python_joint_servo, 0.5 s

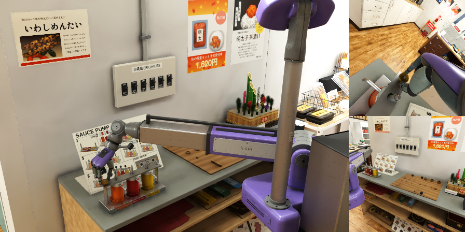R joints -53 91 263 33 -74 -66, 435 692 143, 0 0 -100, -41 91 0, 8, tips 14 28 122, 16 68 123, 6 35 84, -8 31 76, -18 32 68. Torso joints 630. Base. Camera -859 898 925, 86 -35 -36, -38 -92 0
arm.servo_j([-0.928, 1.591, 0.263, 0.583, -1.297, -1.146])
arm.gripper.move(0.008)
arm.move_thumb(0.014, 0.028, 0.122)
arm.move_index(0.016, 0.068, 0.123)
arm.move_middle(0.006, 0.035, 0.084)
arm.move_ring(-0.008, 0.031, 0.076)
arm.move_little(-0.018, 0.032, 0.068)
torso.move(0.630)
base.move(0.000, 0.000, 0.000)

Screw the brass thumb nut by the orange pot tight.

arm.servo_j([-0.987, 1.593, 0.213, 0.293, -1.017, -0.506])
arm.gripper.move(0.000)
arm.move_thumb(0.018, 0.050, 0.114)
arm.move_index(0.018, 0.047, 0.118)
arm.move_middle(0.007, 0.032, 0.077)
arm.move_ring(-0.008, 0.029, 0.069)
arm.move_little(-0.016, 0.030, 0.060)
